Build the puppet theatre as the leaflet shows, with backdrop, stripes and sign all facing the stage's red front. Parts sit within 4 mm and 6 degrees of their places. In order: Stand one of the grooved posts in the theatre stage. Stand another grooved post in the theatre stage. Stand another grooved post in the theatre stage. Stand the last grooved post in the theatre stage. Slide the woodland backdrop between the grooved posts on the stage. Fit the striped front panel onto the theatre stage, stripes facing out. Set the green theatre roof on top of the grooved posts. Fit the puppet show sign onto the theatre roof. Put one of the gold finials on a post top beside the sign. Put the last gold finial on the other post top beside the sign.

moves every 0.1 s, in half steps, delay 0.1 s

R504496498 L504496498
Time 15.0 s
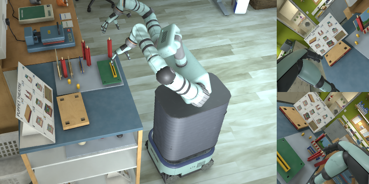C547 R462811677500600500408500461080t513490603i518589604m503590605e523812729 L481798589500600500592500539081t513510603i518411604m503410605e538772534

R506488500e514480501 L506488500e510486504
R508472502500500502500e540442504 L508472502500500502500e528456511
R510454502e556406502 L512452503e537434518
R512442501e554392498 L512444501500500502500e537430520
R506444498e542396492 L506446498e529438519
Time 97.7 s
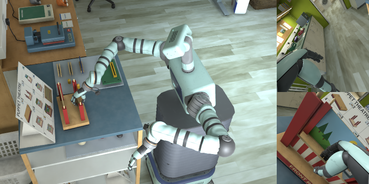C547 R419868570492600495406491467021t513523605i518556605m503556605e477813646 L506833450500600500576500565081t513510603i518411604m503410605e596789444

R490498510 B496505500
R496496508 B498503500
hold
hold
R500498502
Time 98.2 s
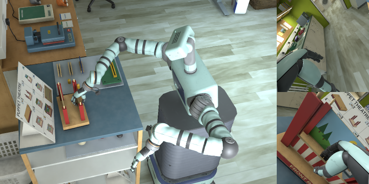C547 R419868570492600495406491467021t513523605i518556605m503556605e480813645 L508833448500600500576500565081t513510603i518411604m503410605e599789442

hold
hold
R502470502t500498500i500502500m500501500
R504444504t500493500i500507500m500507500
R509418516t500490500i500510500m500510500
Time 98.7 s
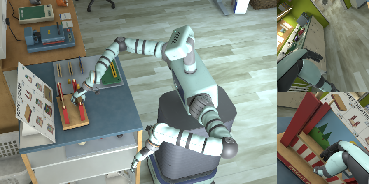C547 R419864570492600495406491467023t513522605i518557605m503557605e480810646 L508833448500600500576500565081t513510603i518411604m503410605e599789442

R519404533t500491500
R533414559500502498500
R546438584502502496500
R554466600502502496500
R556490606502502496500
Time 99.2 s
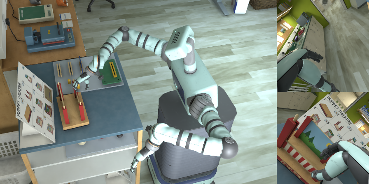C547 R425845582493600495406492468041t512512605i518566605m503566605e486801658 L508833448500600500576500565081t513510603i518411604m503410605e599789442

R557508609502502494500
R558518607502504494500
R558524607
R558530605504502496500
R558532605504502496500
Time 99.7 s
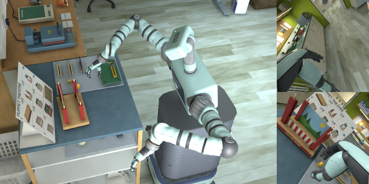C547 R442848613495600497405494471042t512512605i518566605m503566605e510795686 L508833449500600500576500565081t513510603i518411604m503410605e599789442

R558534605502502496500
R558536603502502494500
R556536600
R552538596502504496500
R548538588e564480511
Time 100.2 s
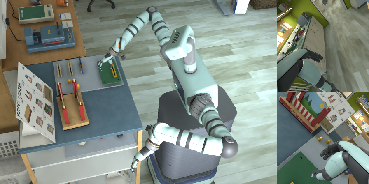C547 R456857638498600499404498472042t512512605i518566605m503566605e530789694 L508833449500600500576500565081t513510603i518411604m503410605e598789442

R535536564502502498500
R520530537
R509518516
hold
hold
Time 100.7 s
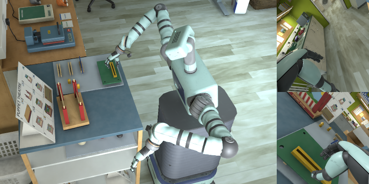C547 R464866653499600500404499474042t512512605i518566605m503566605e540786696 L508833449500600500576500565081t513510603i518411604m503410605e598789442

hold
hold
hold
R502496498
hold
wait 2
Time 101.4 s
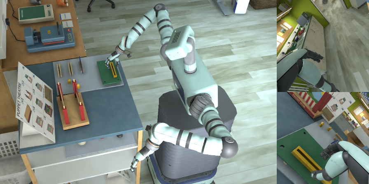C547 R464866653499600500404499474042t512512605i518566605m503566605e540786696 L508833449500600500576500565081t513510603i518411604m503410605e598789442

R502512500500500498500t500507500i500495500m500495500
R500524502
R500526502i500495500m500495500
R502522500t500505500i500495500m500495500
R502512500t500505500i500495500m500495500
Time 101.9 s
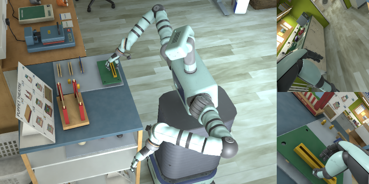C547 R464872653500600500404500474029t513519605i518561605m503561605e537787696 L508833449500600500576500565081t513510603i518411604m503410605e598789442

Rt500505500i500495500m500495500
Rt500505500i500494500m500495500
Rt500500499i500494500m500495500
Ri500496500m500495500
Rt501509498i500496499m500499499
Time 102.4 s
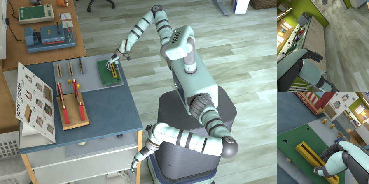C547 R464873653500600500404500474020t512521605i518554606m503554606e536788696 L508833449500600500576500565081t513510603i518411604m503410605e598789442

Rt502518495i500493497m500498498
Rt502525493i500489496m500496498
Rt502521493m500494498
Ri499487495
hold
hold
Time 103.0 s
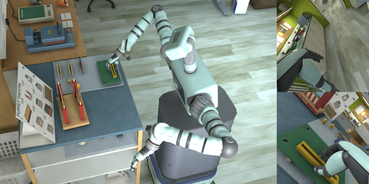C547 R464873653500600500404500474017t513525604i518554605m503555605e536788696 L508833449500600500576500565081t513510603i518411604m503410605e598789442

Rt503519493i500489496
hold
Rm501493497
hold
Rt501519494
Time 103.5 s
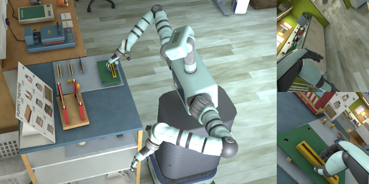C547 R464873653500600500404500474017t514525604i518555605m504555605e536788696 L508833449500600500576500565081t513510603i518411604m503410605e598789442

Ri499489497
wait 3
R500470498
R498440494
R489414476
R476398453
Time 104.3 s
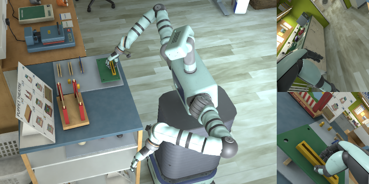C547 R463862651500600500404500474017t514526604i518555606m504555605e539785696 L508833449500600500576500565081t513510603i518411604m503410605e598789442

R465402432500498502500
R455416418
R450428410498498504500
R446436404
R446442402498498504500e398524456
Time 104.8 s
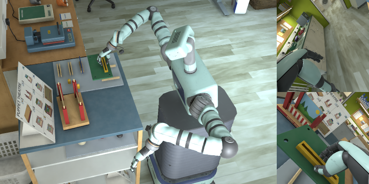C547 R450840628499600500404499472017t514526604i518555606m504555605e521790691 L508833449500600500576500565081t513510603i518411604m503410605e598789442

R446446400498496504500e398514440
R446450398500496504500e401510428
R444456396500496504500e407508418
R442460395498498506500e418502410
R442464395498498506500
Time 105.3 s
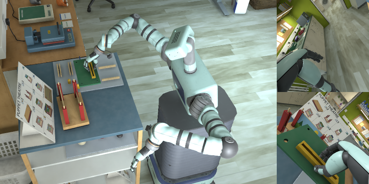C547 R435829603498600499405497469017t514526604i518555606m504555605e500793676 L508833449500600500576500565081t513510603i518411604m503410605e599789442

R442468393498496506500
R442476395
R444492400498498506500
R450510412498498506500
R468526445
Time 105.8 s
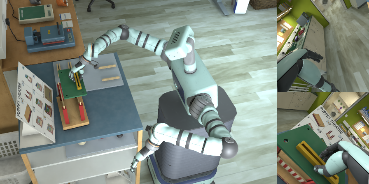C547 R418824571495600498406494467017t514526604i518555606m504555605e481794643 L508833448500600500576500565081t513510603i518411604m503410605e599789442

R485536477
R496526498
hold
hold
hold
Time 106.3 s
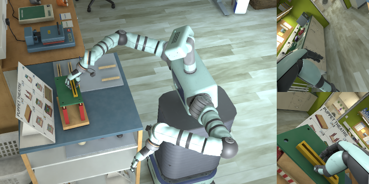C547 R415829568494600497406493467017t514526604i518555606m504555605e480797640 L508833449500600500576500565081t513510603i518411604m503410605e599789442

hold
hold
R502496504
R502496506
hold
hold
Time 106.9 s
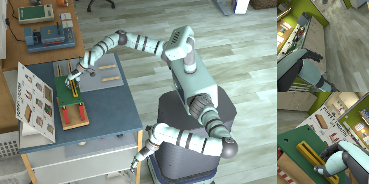C547 R415830568494600497406493467017t514526604i518555606m504555605e480797641 L508833448500600500576500565081t513510603i518411604m503410605e599789442

hold
R502500502502498496500
R504504500502498492500
R504502500
hold
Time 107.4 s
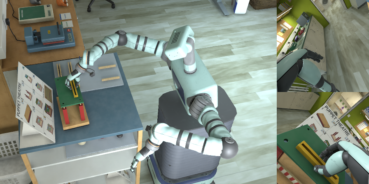C547 R415831568497600498406497466017t514526604i518555606m504555605e480798639 L508833448500600500576500565081t513510603i518411604m503410605e599789442

hold
R502504502
R502512502502500500500
R502514502
R502510502
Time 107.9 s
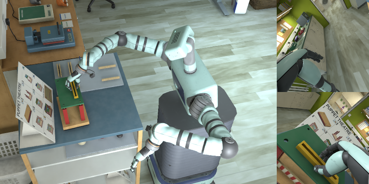C547 R415833568498600499406498466017t514526604i518555606m504555605e480799639 L508833448500600500576500565081t513510603i518411604m503410605e599789442

hold
hold
R502496504
hold
R502498502
R504504502
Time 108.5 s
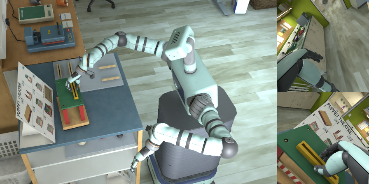C547 R415834568498600499406497466017t514526604i518555606m504555605e480799639 L508833448500600500576500565081t513510603i518411604m503410605e599789442

R504512502
R502512502
R502508502
R502502502
R502498502
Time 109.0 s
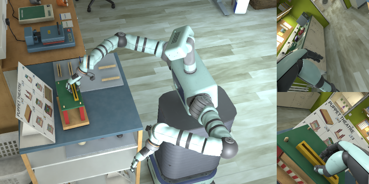C547 R415838568498600499406498466017t514526604i518555606m504555605e479801640 L508833448500600500576500565081t513510603i518411604m503410605e599789442

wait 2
Rt501509498i500494499m500496499
Rt501500500i500499500m500499500
Rt500499500i500501500m500501500
R502498502t500499500i500502500m500502500
Rt500499500i500502500m500503500
Rt500498500i500503500m500503500
Rt499492500i500506500m500506500
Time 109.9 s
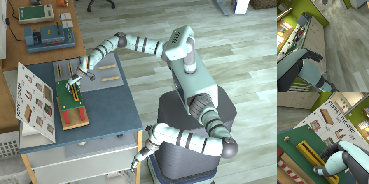C547 R415838568497600499406497466023t514523605i518558606m504559606e479801640 L508833448500600500576500565081t513510603i518411604m503410605e599789442

Rm500504500
Rt499495500i499503500
hold
hold
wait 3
R502474506t500502500i500497500m500498500
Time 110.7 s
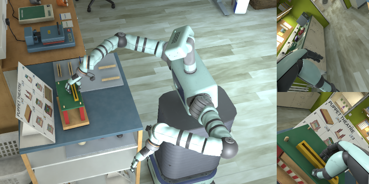C547 R415838568497600499406497466034t513516605i518563606m504563606e479801640 L508833448500600500576500565081t513510603i518411604m503410605e599789442

R501452514
R500450544
R497462576500502498500
R494482600
R493506614500502500500
